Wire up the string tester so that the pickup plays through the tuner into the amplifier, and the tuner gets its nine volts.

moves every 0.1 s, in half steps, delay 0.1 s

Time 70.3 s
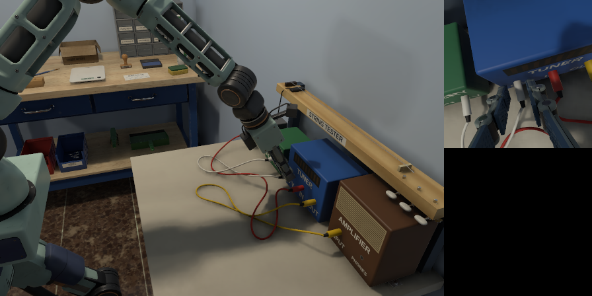C532 R540626427548587515530499405028e436513422

R492486497500500500508
R488474497
R480462494501500502514
R472444491
R465430488500500500511
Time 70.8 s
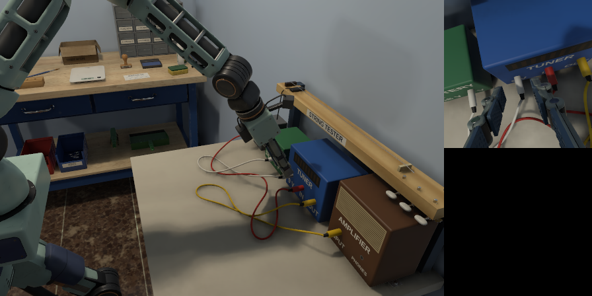C532 R537619426547587515530500405044e432509421

R459422489
R458420487500500500510
R463428487
R471442490
R480460494
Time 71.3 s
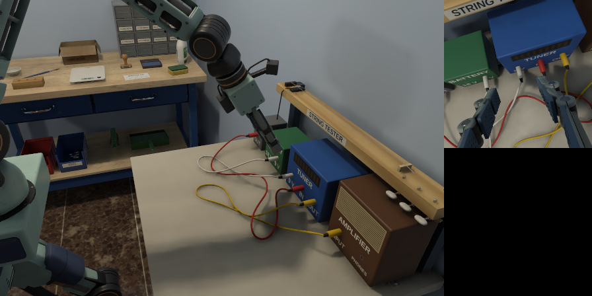C532 R526598423548586515530500405060e416497415

R488476497
R495488498
R499496498501500502500
hold
hold
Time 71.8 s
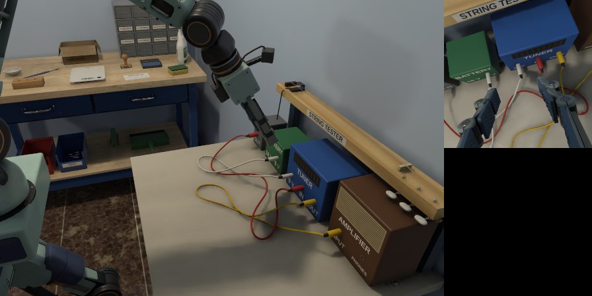C532 R524593422547587515530500405060e411494413

hold
hold
hold
hold
hold
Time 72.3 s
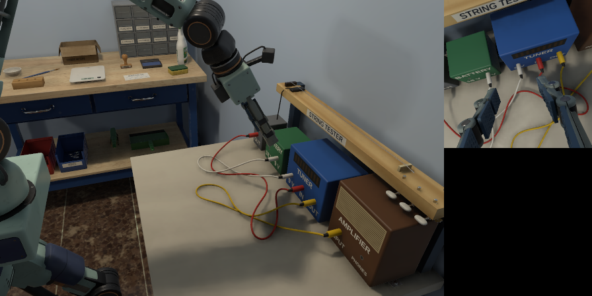C532 R524593422547587515530500405060e411494413

hold
hold
hold
hold
hold
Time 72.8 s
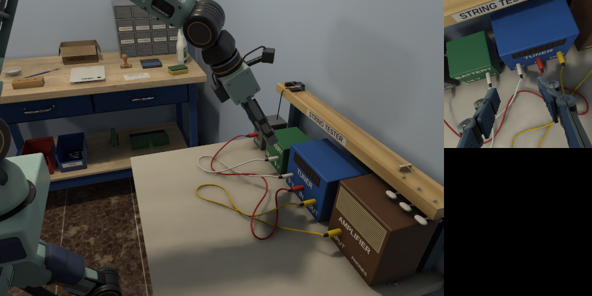C532 R524593422547587515530500405060e411494413

done
